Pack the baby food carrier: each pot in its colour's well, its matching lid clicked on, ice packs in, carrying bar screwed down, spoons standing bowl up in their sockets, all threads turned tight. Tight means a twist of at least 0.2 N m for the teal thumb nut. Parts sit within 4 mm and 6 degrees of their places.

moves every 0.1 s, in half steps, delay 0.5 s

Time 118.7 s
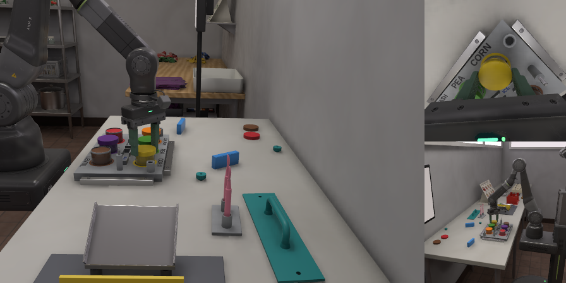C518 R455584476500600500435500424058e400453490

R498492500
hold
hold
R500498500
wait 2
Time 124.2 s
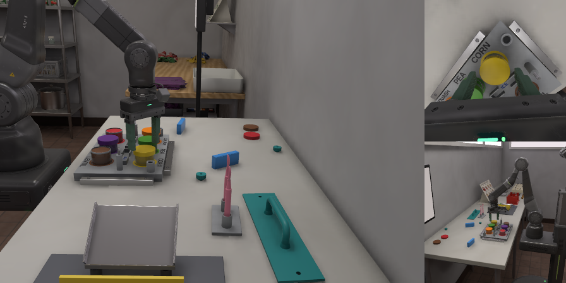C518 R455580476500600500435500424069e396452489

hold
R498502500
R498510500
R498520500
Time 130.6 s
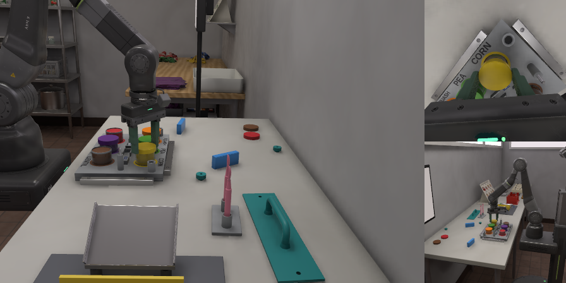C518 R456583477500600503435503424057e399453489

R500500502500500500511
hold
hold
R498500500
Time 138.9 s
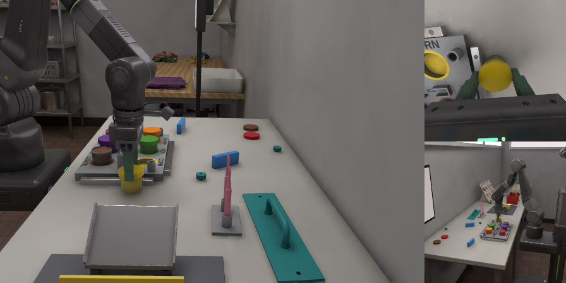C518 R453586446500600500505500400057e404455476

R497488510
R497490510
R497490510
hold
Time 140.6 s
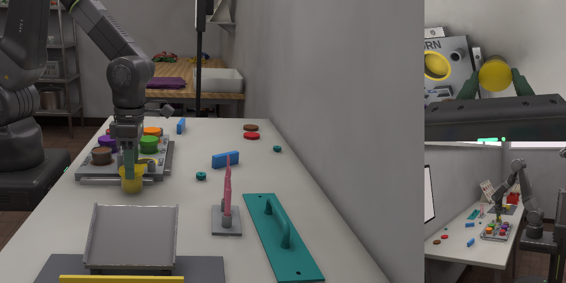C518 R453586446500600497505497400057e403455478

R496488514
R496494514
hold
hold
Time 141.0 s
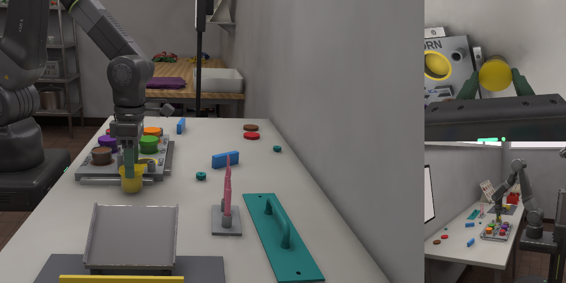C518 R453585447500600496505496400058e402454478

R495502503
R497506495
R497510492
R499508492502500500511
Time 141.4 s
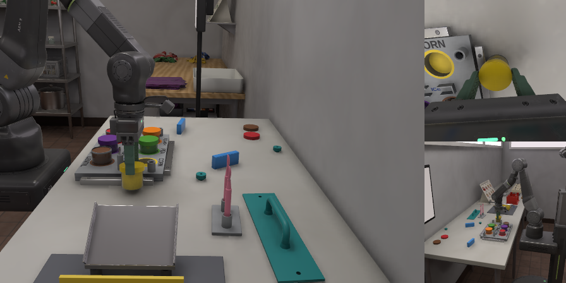C518 R453584447501600496506496400058e401454479

R499504496
hold
hold
hold
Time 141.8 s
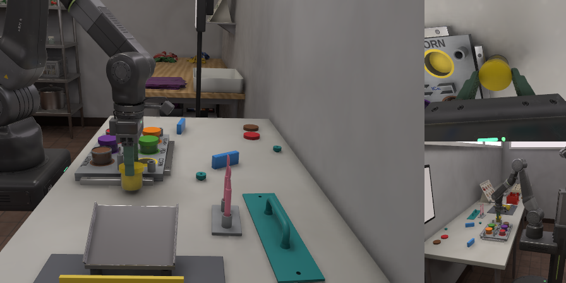C518 R453585447500600500506500400058e403455477

hold
hold
R498502498
R499506494500500500486
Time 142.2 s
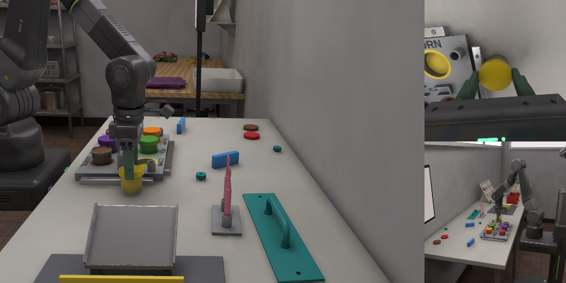C518 R453586446500600500506500400069e404455476

hold
hold
hold
hold
hold
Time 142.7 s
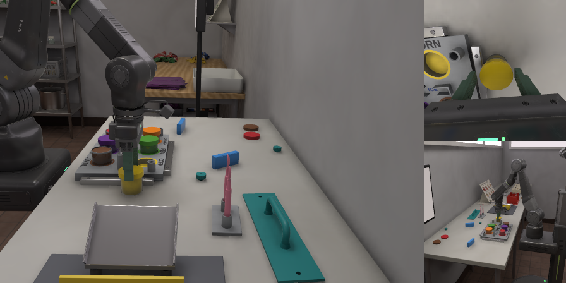C518 R453586445500600500505500400069e404455476

hold
R498476502
R499454504
R499436518
R502430539
R504450567
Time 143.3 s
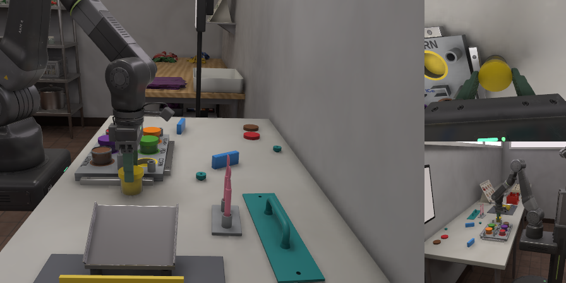C518 R453587445500600500505500400058e404455475

R507478590
R508494600500500500500
R506500596
R505516578
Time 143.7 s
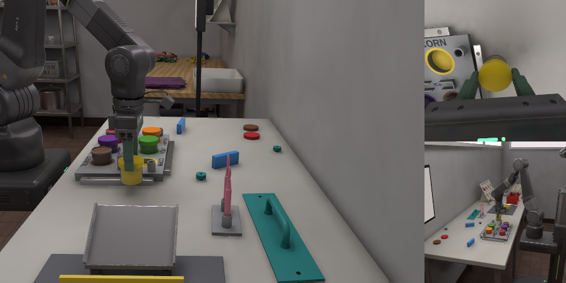C518 R453576447500600500505500400058e394451480

R504530553
R502532529
R501524510
R498512502
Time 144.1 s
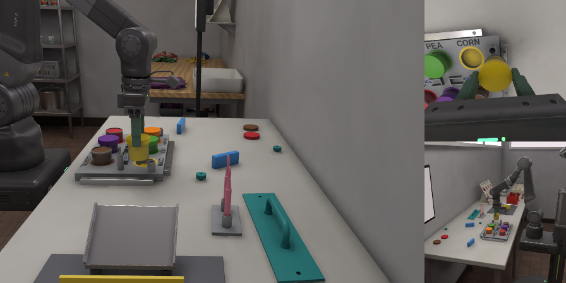C518 R455572467500600499505499400058e390450487

hold
hold
hold
R500508498
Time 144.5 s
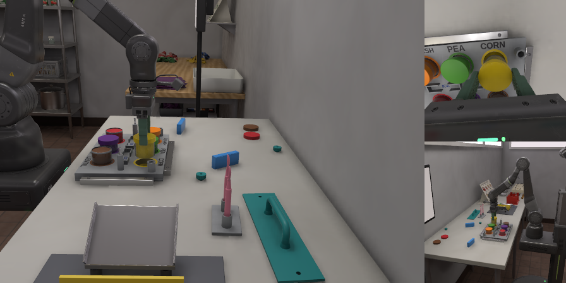C518 R456577477500600500505500400058e395451489

R500516498
R500520500
R500518500
R498516500
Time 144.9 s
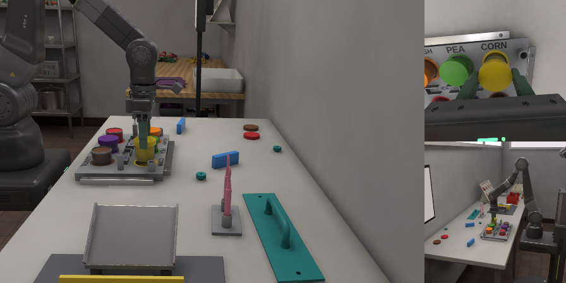C518 R456578477500600500505500400058e395451489

R498514500
R498508500
R498502500
hold
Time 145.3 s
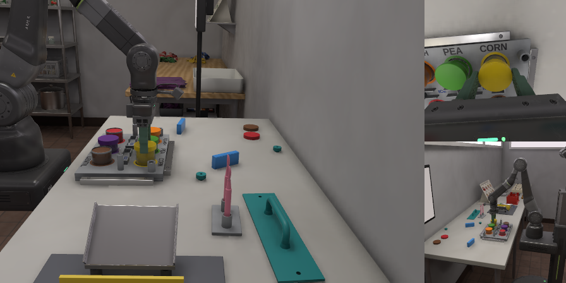C518 R456583477500600500505500400058e399453490

hold
R498500500500500500510
R498500500500500500509
hold
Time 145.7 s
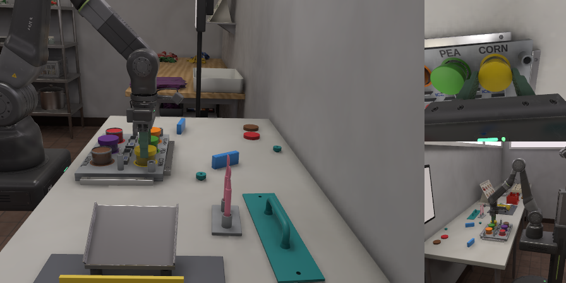C518 R456585477500600500505500400058e401453490

hold
R500490500
R500474500
R510464512500500498515
R530464533
R551474552
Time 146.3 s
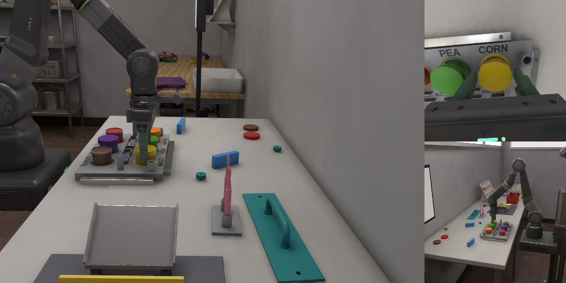C518 R456585476500600500505500400067e401453490

R568488562
R575500570
R574502572
R572500571500500500500
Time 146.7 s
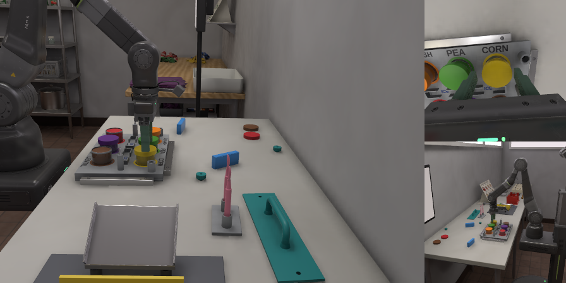C518 R459578480501600500505500400070e397452491

R572500571
R574500572
R574500572
R573500569
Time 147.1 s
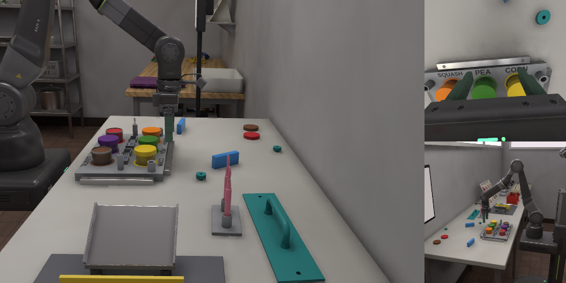C518 R475577494500600500505500400082e407456497

R573500569
R572500571
R572500571
R573500569
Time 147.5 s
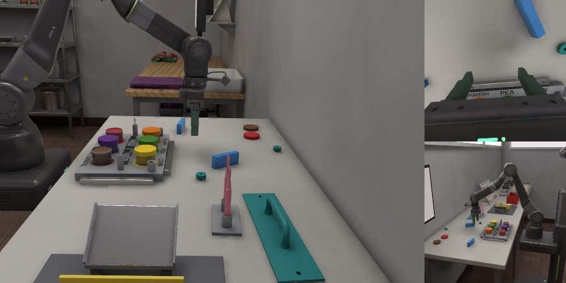C518 R492577510500600499505499400082e418463505

R573500569
R573500569
R573500569
R571508567
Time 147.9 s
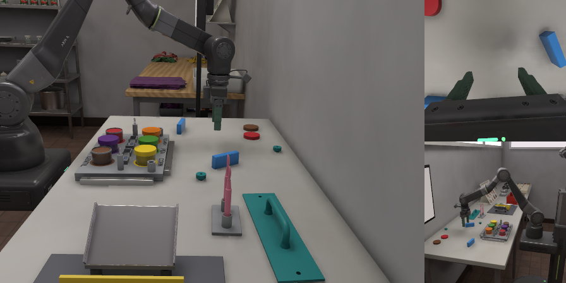C518 R508578526500600499505499400082e429473513

R567522564
R555538552
R534552531
R516550514
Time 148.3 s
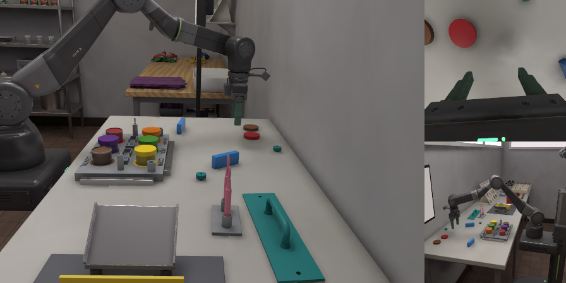C518 R525578542500600499505499400082e440488522

R505536505
R500518500
R498506498
hold
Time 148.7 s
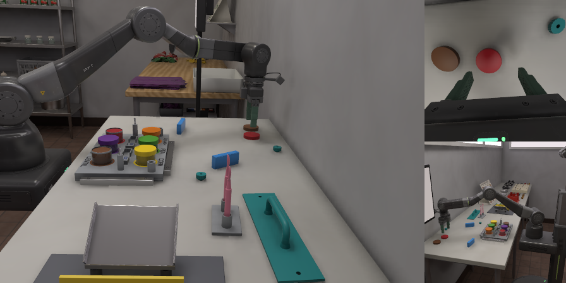C518 R537586553500600499505499400082e450507529

hold
hold
hold
hold
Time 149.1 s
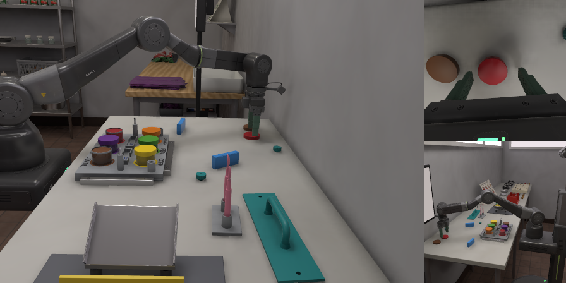C518 R538592554500600500505500400082e451510530

R498496498
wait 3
R495510503
R495520507
R495524505
R498520500
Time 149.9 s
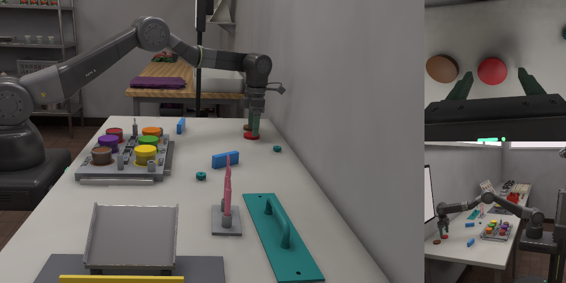C518 R538592554500600500505500400082e451510530

R498510498
hold
hold
R498498498500500500473
hold
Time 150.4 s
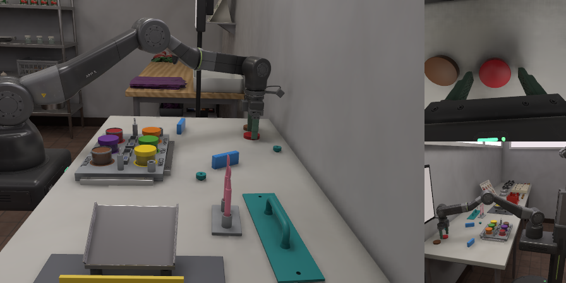C518 R537596555500600500505500400082e452512531

hold
hold
hold
hold
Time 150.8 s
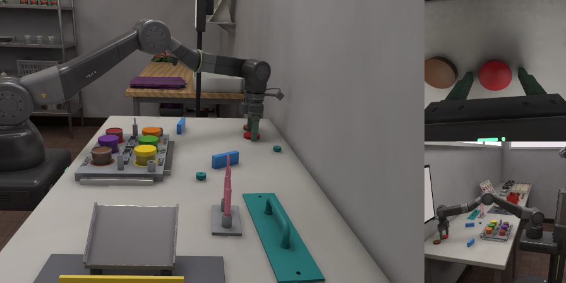C518 R538597555500600500505500400082e452512531

hold
hold
R496476497
R492450497
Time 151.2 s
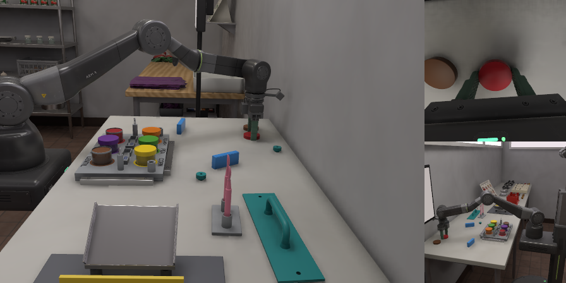C518 R538597555500600500505500400058e452512531

R477424493
R458416486
R433426476
R412448469
R400470465
R396484463
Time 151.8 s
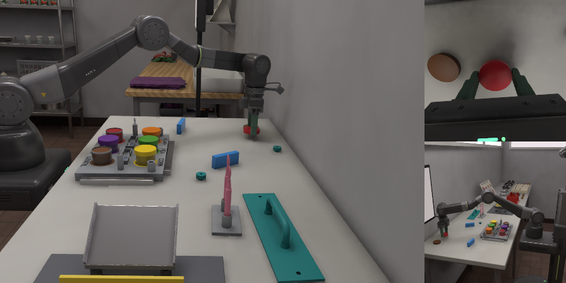C518 R536588555500600500505500400058e449505530

R396490463
R396492465
R394492464
R394490462
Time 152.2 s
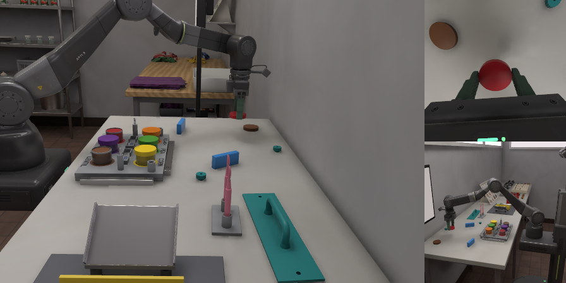C518 R518576549501600500505500400058e435483525

R396490463
R396492465
R396492465
R394490462
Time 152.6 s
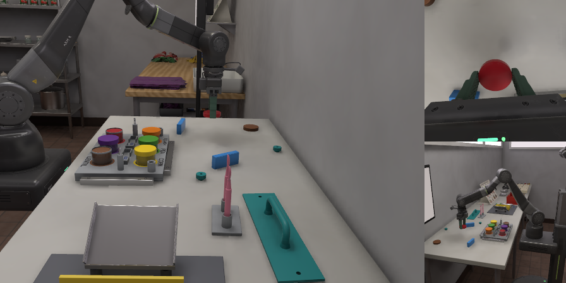C518 R495575541501600500505500400058e419468518

R394490462
R396490465
R396492465
R396492465
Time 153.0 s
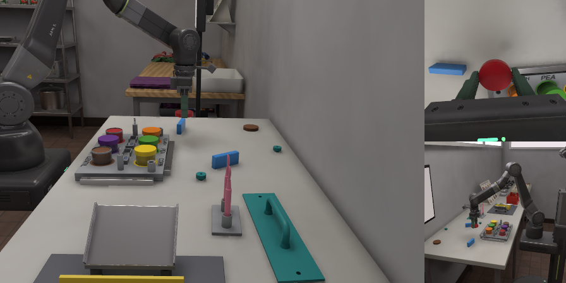C518 R472573533501600500505500400058e403457511

R396492465
R400496465
R419516472
R444534480500502502500
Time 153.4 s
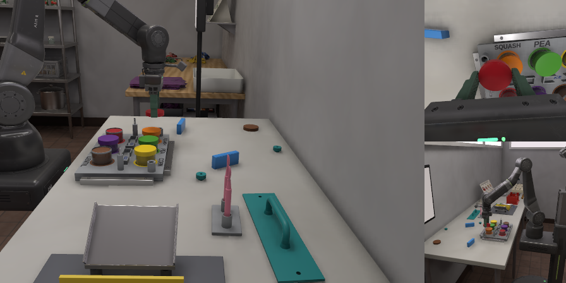C518 R449571526501600500505500400058e385450503

R471538490
R490530497
R498516500
hold
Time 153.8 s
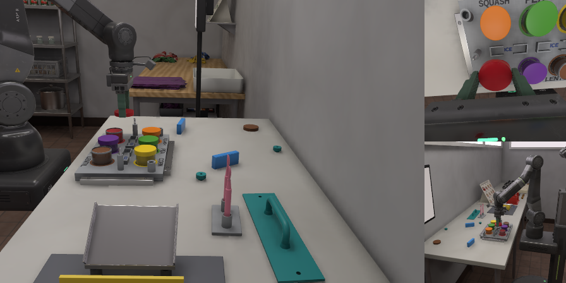C518 R428572519501600500505500400058e370447493

hold
hold
hold
R502500500
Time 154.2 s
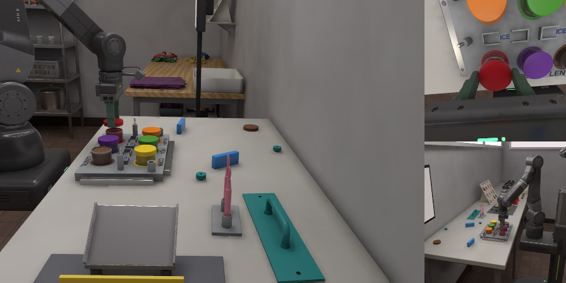C518 R425578517500600500505500400058e372447495

R502502500
R502502500
hold
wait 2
R498510500
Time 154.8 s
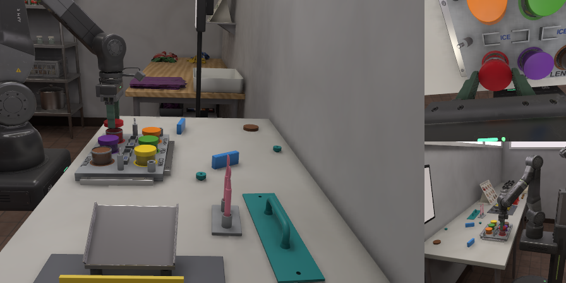C518 R425578518500600500505500400058e372447496

R498520500
R500520500
R500518498
R500516498
R498514500
hold
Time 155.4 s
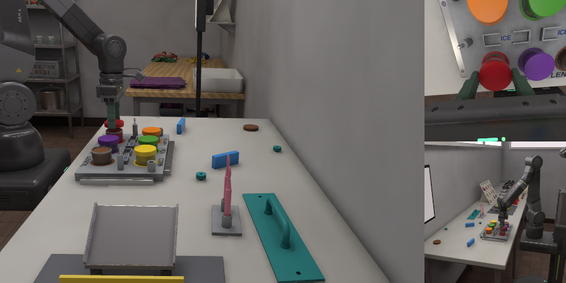C518 R425580518500600500505500400058e374447498

R500502500
hold
hold
R500502498500500500511
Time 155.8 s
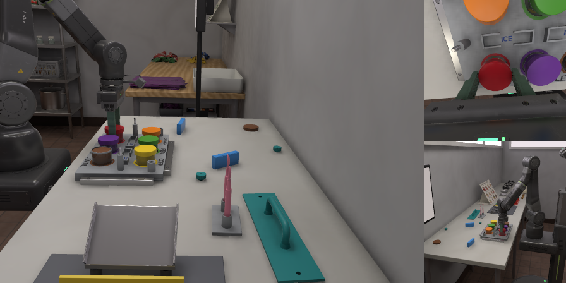C518 R425584518500600500505500400058e378448500

hold
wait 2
R500490500
R500472500
R498468500502500498465
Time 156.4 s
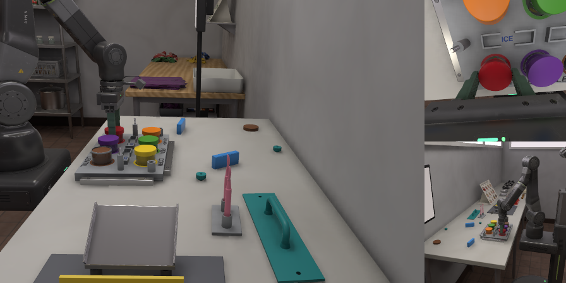C518 R425584518500600500505500400058e378448500

hold
hold
hold
hold
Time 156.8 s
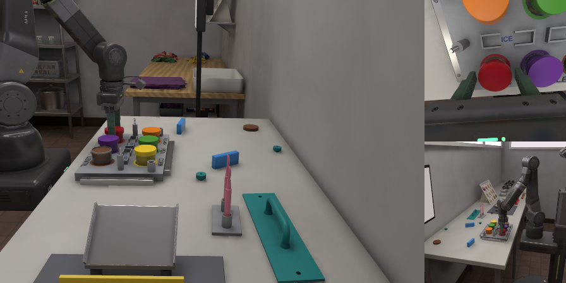C518 R425583518500600499505499400069e376448499

hold
R500504498
R500514498
R500522500
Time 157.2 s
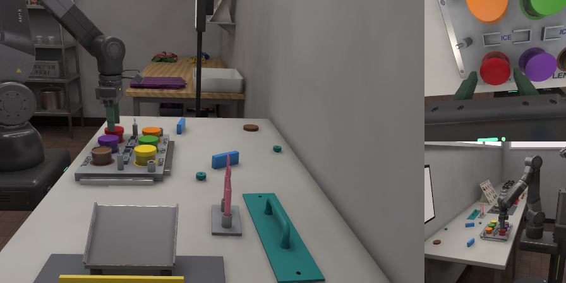C518 R425580518500600500505500400044e373447497

R500522500
R500524500
hold
R500524500500500502500
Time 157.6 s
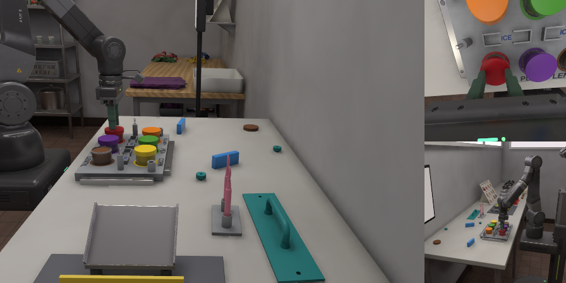C518 R425581517500600500505500400034e375447498

hold
hold
R500508500
R504492503500500500540
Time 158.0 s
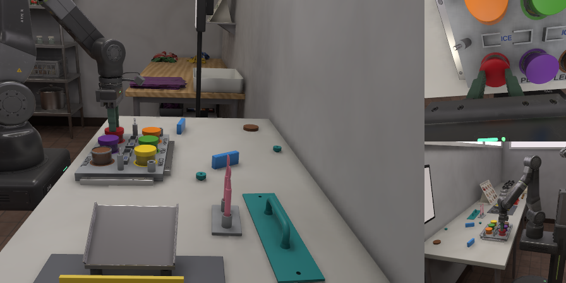C518 R425582517501600500505500400034e376447498

R519462511500500500540
R538440520500500498540
R566458534501500496540
R588486547501500496529
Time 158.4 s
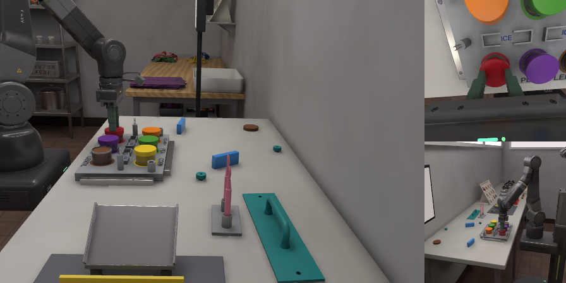C518 R425582517500600500505500400034e375448498

R597502553501500496500
R597504553501500496500
R598504551501500494500
R597504553
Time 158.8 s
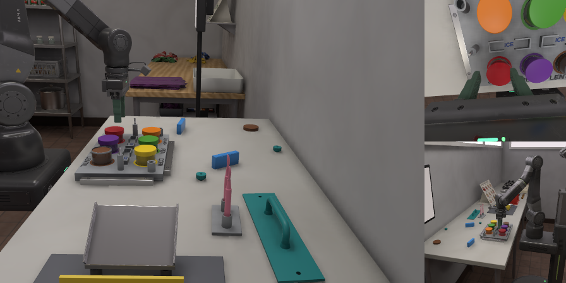C518 R433573522502600500505500400074e374447497

R595506552501500494500
R595506552501500494500
R596504550501500494500
R596502550501500494500
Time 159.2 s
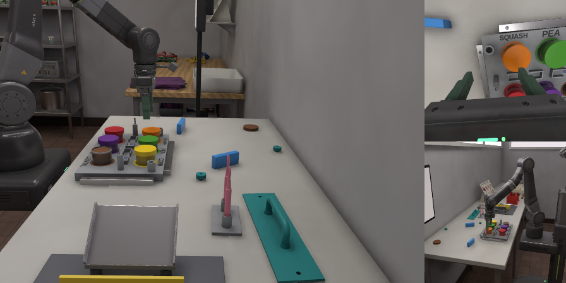C518 R455574534504600500505500400082e390452508

R596502550501500494500
R596504550
R594504550501500494500
R593504552
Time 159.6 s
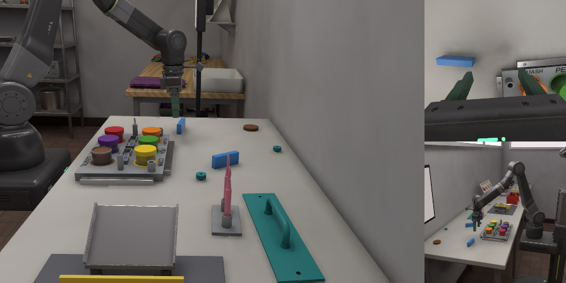C518 R476575545507600500505500400082e405459517

R593502552501500494500
R596504550501500494500
R596502550501500494500
R594504550501500494500
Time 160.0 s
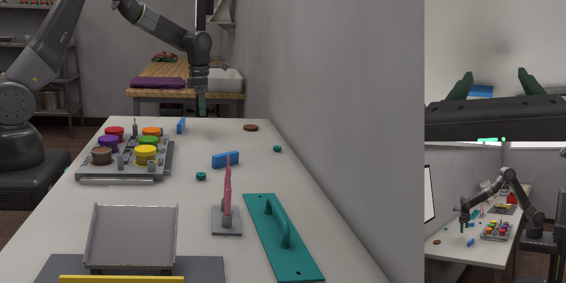C518 R498576557511599500505500400082e418470526

R592516548501498494500
R586528545501498494500
R562546533
R536556517
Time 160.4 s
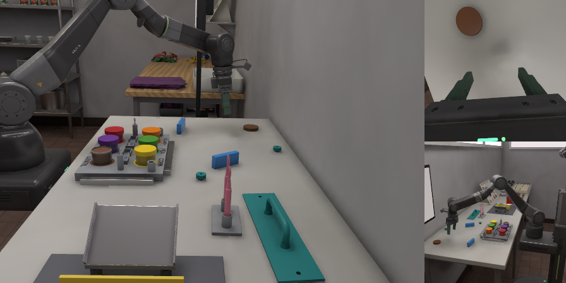C518 R519577568514599500504500400082e432486534

R515546506
R504530501
R498512500
hold
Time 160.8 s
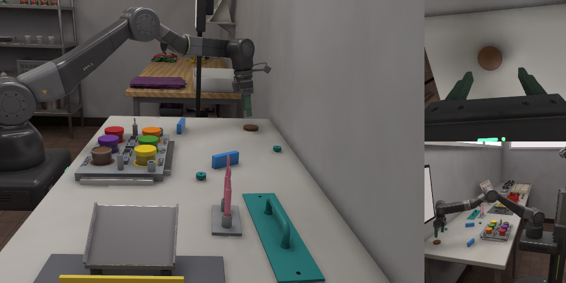C518 R537584578516599500505499400082e444509542

hold
R498498498
hold
hold
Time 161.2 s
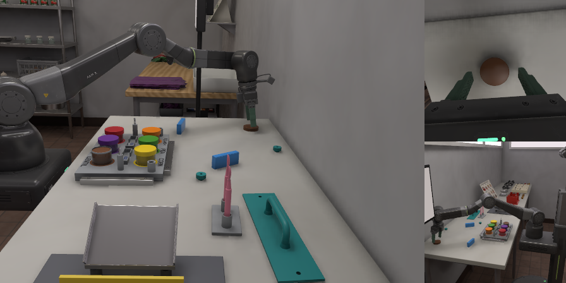C518 R540592579517599500505500400082e446515543

hold
R497496495
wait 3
R498512502
R498522502500502498500
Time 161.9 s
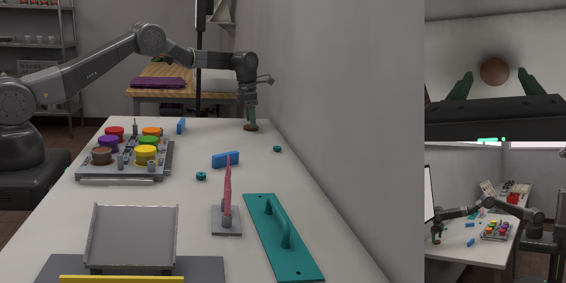C518 R539592579517599501505500400082e446514543

R498524502
R498514500
R498508498
hold
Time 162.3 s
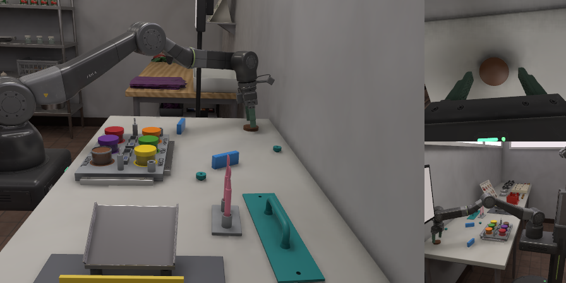C518 R539592579517599501505500400082e446515543

R498498498
R498496498502500500473
hold
R498498498500500500500
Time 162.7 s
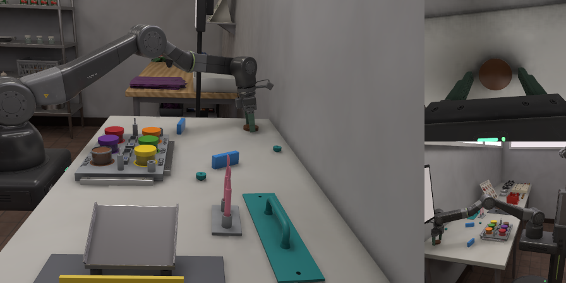C518 R539597580518598500504500400082e446516544

hold
hold
hold
hold
